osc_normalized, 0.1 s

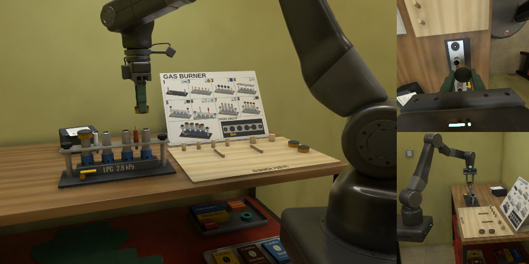R 416 444 195, 0 -1 -100, -97 -25 0, 38. Base. Camera -409 337 325, 97 -6 -24, -6 -100 -1

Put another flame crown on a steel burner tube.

[-0.004, 0.135, 0.029, 0.000, 0.000, 0.000, 0.49, 0.000, 0.000, 0.000]
